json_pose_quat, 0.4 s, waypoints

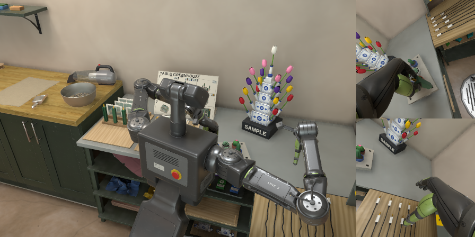R 333 -419 254, 0 0 -100, 100 0 0, 96, tips 15 -12 123, 21 106 124, 4 106 125, -13 107 122, -28 104 102. L 345 12 158, 0 0 -100, -57 82 0, 6, tips 15 -32 124, 15 -61 125, 7 -45 63, -10 -43 56, -22 -42 51. Base. Camera -782 -531 1065, 71 47 -53, 54 -84 -1
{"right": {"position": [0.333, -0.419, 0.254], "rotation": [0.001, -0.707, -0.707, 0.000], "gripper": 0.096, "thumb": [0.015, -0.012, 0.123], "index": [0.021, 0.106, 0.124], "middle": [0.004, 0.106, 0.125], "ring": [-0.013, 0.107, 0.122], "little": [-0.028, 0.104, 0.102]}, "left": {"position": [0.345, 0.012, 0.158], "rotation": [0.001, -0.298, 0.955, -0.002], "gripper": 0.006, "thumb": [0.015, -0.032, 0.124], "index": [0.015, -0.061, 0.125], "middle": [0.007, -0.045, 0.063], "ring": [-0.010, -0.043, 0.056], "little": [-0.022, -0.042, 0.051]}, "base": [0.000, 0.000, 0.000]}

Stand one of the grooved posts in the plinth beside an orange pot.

{"right": {"rotation": [0.000, -0.707, -0.707, 0.001]}, "left": {"position": [0.345, 0.014, 0.145], "gripper": 0.000, "thumb": [0.016, -0.046, 0.120], "index": [0.017, -0.047, 0.121], "ring": [-0.010, -0.044, 0.055]}, "base": [-0.001, 0.000, 0.000]}
